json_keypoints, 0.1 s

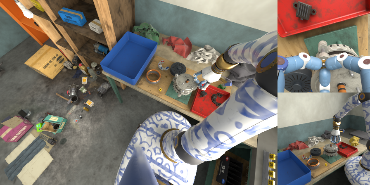R 438 3 142, -1 5 -100, -71 70 4, 8, tips 0 -12 132, 10 6 133, -10 8 133. Base. Camera -8 180 710, 35 19 -92, 48 -88 0
{"arm": {"points": [440.0, -2.2, 261.5, 448.2, -6.5, 141.1, 428.5, 13.1, 142.2], "thumb": [0.0, -11.9, 132.0], "index": [9.5, 5.8, 132.8], "middle": [-10.0, 7.8, 132.5]}, "base": [0.0, 0.0, 0.000]}

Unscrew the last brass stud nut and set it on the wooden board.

{"arm": {"points": [440.3, -3.4, 259.3, 451.5, -8.1, 138.8, 426.6, 13.0, 140.0], "thumb": [0.0, -14.9, 132.0], "index": [12.5, 6.8, 132.8], "middle": [-12.0, 8.8, 132.6]}, "base": [0.0, 0.1, 0.000]}
